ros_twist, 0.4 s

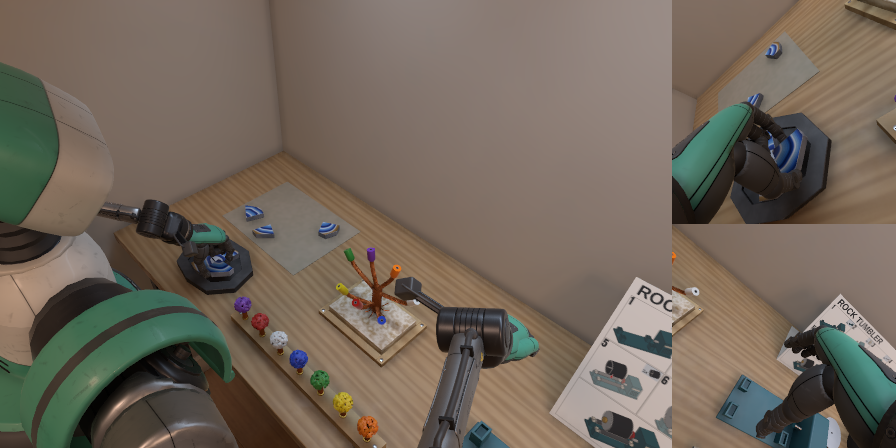R 417 -397 1042, 0 0 -100, 100 0 0, 96, tips 15 -12 123, 21 106 124, 4 106 125, -13 107 122, -28 104 102. L 368 240 831, -1 -1 -100, -100 5 0, 25, tips 16 -18 124, 16 -72 125, 7 -45 62, -10 -43 55, -22 -42 50. Base. Camera -23 -545 1678, 53 53 -66, 70 -71 -1

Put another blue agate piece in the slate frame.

right_twist: {linear: {x: 0.000, y: 0.000, z: 0.000}, angular: {x: 0.00, y: 0.00, z: 0.00}}
right_gripper: {position: 0.096}
right_thumb: {thumb_x: 0.000, thumb_y: 0.000, thumb_z: 0.000}
right_index: {index_x: 0.000, index_y: 0.000, index_z: 0.000}
right_middle: {middle_x: 0.000, middle_y: 0.000, middle_z: 0.000}
right_ring: {ring_x: 0.000, ring_y: 0.000, ring_z: 0.000}
right_little: {little_x: 0.000, little_y: 0.000, little_z: 0.000}
left_twist: {linear: {x: -0.001, y: 0.010, z: -0.023}, angular: {x: 0.01, y: 0.02, z: 0.06}}
left_gripper: {position: 0.009}
left_thumb: {thumb_x: 0.000, thumb_y: 0.000, thumb_z: 0.000}
left_index: {index_x: 0.000, index_y: 0.000, index_z: 0.000}
left_middle: {middle_x: 0.000, middle_y: 0.000, middle_z: 0.000}
left_ring: {ring_x: 0.000, ring_y: 0.000, ring_z: 0.000}
left_little: {little_x: 0.000, little_y: 0.000, little_z: 0.000}
cmd_vel: {linear: {x: 0.000, y: 0.000}, angular: {z: 0.000}}
